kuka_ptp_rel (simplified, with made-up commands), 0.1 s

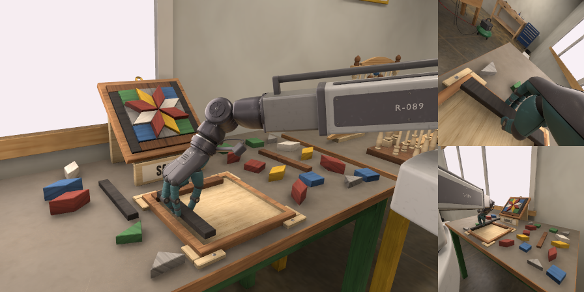R joints -47 79 93 35 -60 -68, 391 521 890, 0 1 -100, -21 98 1, 22, tips 15 28 122, 23 65 123, 6 65 123, -8 28 65, -17 31 57. Torso joints 703. Base. Camera -238 728 1281, 85 -39 -34, -40 -91 5

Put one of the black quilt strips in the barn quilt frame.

PTP_REL {A1 0.02, A2 -0.41, A3 1.2, A4 0.15, A5 0.32, A6 -0.30}
GRIP(7.7)
